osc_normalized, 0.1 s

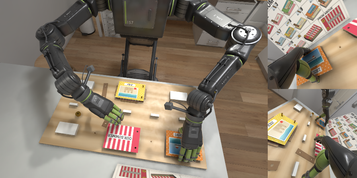R 554 -83 67, -1 1 -100, 22 98 0, 96, tips 15 -24 116, 21 118 117, 4 118 118, -12 119 114, -28 116 94. L 631 250 28, -2 -1 -100, -100 -4 2, 96, tips 10 2 125, 22 -116 120, 5 -113 125, -14 -116 119, -28 -112 96. Base. Camera 777 59 636, -54 -6 -84, -14 99 2

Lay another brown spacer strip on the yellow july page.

[0.000, 0.000, 0.000, 0.000, 0.000, 0.000, -1.00, 0.000, 0.019, 0.019, -0.014, -0.021, 0.019, 0.000, -0.228, -0.069, 0.000, -0.213, -0.006, 0.000, -0.106, 0.050, 0.000, 0.000, 0.000, 0.000, 0.000, 0.000, -0.79, 0.000, 0.000, 0.000, 0.000, 0.000, 0.000, 0.000, 0.000, 0.000, 0.000, 0.000, 0.000, 0.000, 0.000, 0.000, 0.000, 0.000, 0.000]
